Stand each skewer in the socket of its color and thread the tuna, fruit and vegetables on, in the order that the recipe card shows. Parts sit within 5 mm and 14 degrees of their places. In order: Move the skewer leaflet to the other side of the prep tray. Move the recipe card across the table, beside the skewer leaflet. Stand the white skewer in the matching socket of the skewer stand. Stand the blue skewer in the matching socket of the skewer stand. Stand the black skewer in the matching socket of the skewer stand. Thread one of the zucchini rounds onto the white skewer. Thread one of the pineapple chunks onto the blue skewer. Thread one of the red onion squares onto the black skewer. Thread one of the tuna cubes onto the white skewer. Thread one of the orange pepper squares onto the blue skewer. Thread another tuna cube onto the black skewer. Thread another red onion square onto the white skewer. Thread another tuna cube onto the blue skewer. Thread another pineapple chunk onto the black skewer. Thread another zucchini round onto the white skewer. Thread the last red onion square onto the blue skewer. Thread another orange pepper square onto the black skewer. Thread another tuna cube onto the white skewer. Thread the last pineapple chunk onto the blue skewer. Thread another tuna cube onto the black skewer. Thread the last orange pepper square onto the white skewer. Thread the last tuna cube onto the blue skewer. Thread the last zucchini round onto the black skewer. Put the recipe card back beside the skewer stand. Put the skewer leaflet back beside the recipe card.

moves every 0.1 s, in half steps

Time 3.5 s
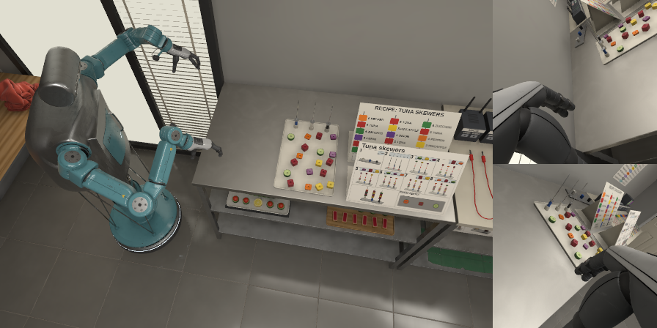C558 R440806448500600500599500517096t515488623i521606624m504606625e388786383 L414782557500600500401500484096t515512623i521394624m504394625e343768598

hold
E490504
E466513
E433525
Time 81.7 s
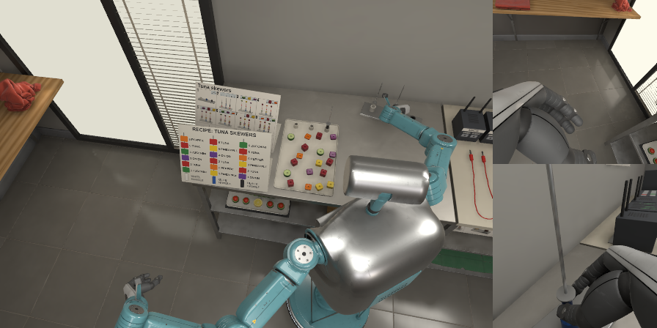C558 R671841532499573569600501501003t517534624i517557625m506545562e676789436 L410776312541567561590458486036t515479625i521428626m504428625e476767269

R500512498
R498512500
R498512500
R498512500
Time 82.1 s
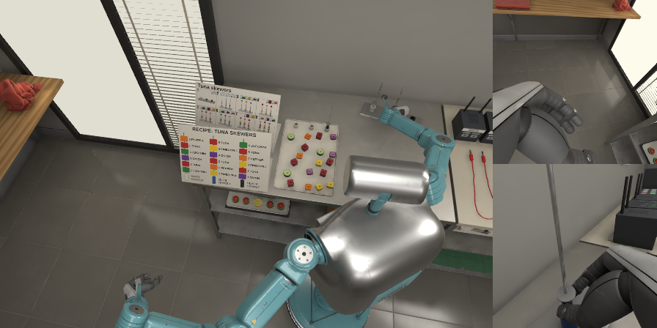C558 R670843532499573569600501501003t517534624i517557625m506545562e676790436 L410776312541567561590458486036t515479625i521428626m504428625e476767269

R500510500
R500510500
R500508500
R498506500
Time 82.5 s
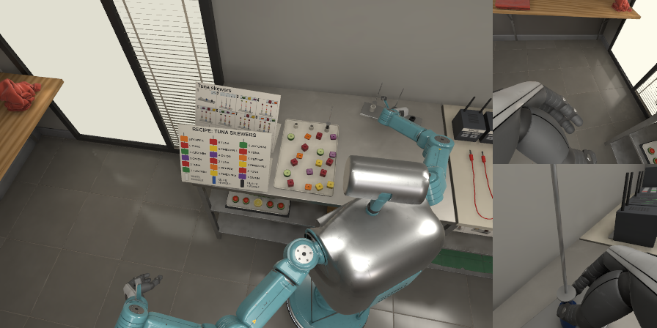C558 R671845532499573569600501501003t517534624i517558626m506545562e675791436 L410776312541567561590458486036t515479625i521428626m504428625e476767269

R498504500
hold
Rt500510497
hold
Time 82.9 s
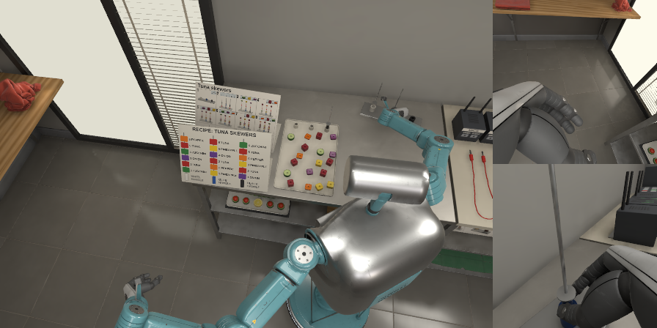C558 R671846532499573569600501501003t517534624i517558626m506545562e675792436 L410776312541567561590458486036t515479625i521428626m504428625e476767269

hold
Rt501505498i501494498
R500498500t501500500i500499500
Rt501499500i500501500
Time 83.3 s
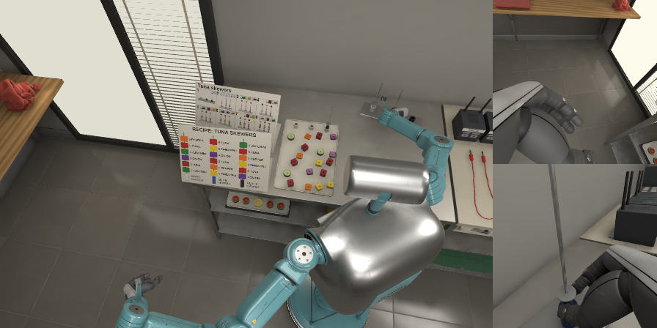C558 R670846532499573569600501501003t516534624i517558626m506545562e675791436 L410776312541567561590458486036t515479625i521428626m504428625e476767269

R500496498t500498500i500501500
R500492490t500498500i500502500
R500486478t500497500i500502499
R499478460500498500500t499492500i499510499m500499504
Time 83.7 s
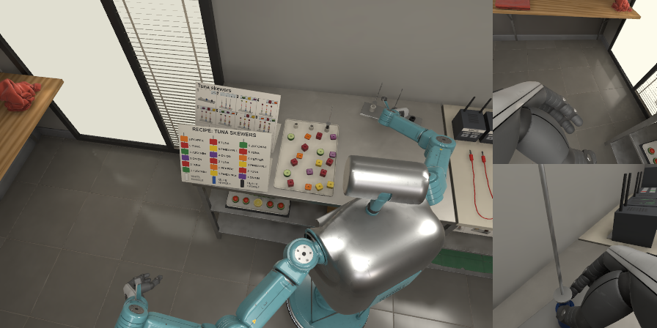C558 R670844529499573569600501501007t516531624i517561626m506545562e677790435 L410776312541567561590458486036t515479625i521428626m504428625e476767269

R490474445500494500500t499491500i499511499m500500505
R468482435500482500500i499508500m500499504
R445494429500472500500m500499508
R430502427500466500500e536472475
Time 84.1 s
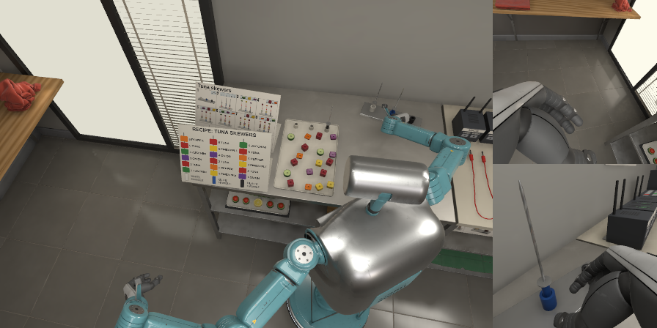C558 R664841516491572568599501512020t515523624i515571625m506544569e687785428 L410776312541567561590458486036t515479625i521428626m504428625e476767269

R423502431500466500500
R416504440500474500500m500500502
R410506453500484500500
R403504471500494500500m500500501
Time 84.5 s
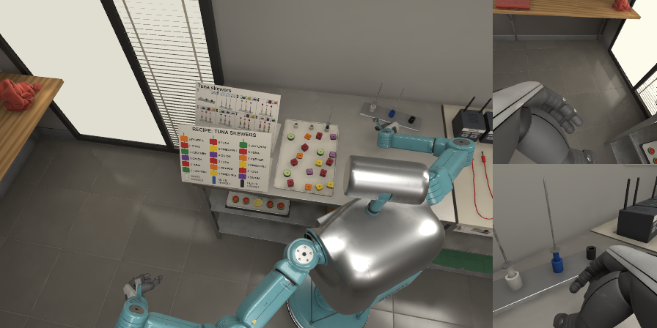C558 R648841504479572566596500530020t515522624i515571625m506543574e689785427 L410776312541567561590458486036t515479625i521428626m504428625e476767269

R398504486500502500500
R392504497500510500500e412558542
R387504504500516500500
R385502506500518500500e378566532
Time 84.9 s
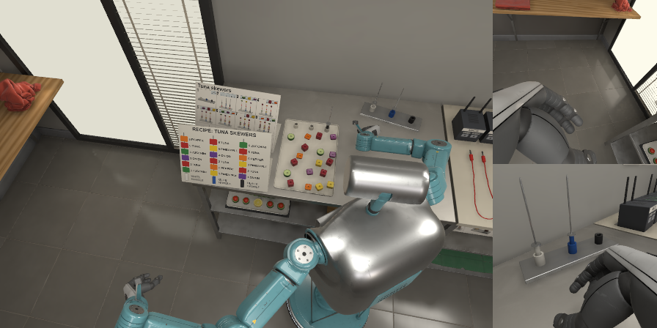C558 R627842502482572567596500526020t515522624i515572625m506543574e671797435 L410776312541567561590458486036t515479625i521428626m504428625e476767269

R385504506500520500500e366572514
R387504506500520500500e358568501
R389504506500518500500e354554491
R394504507502518500500e355538483
